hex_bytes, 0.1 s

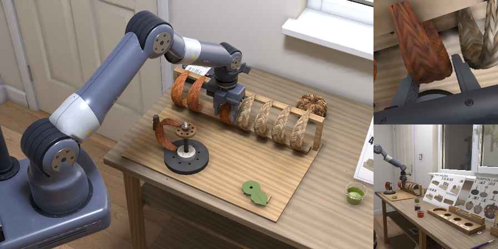R 97 1286 1435, 0 100 0, 86 0 -51, 47. Base. Camera 2115, -1 68 73, 100 2 0

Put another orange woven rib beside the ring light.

7FE801820800800800930800800800
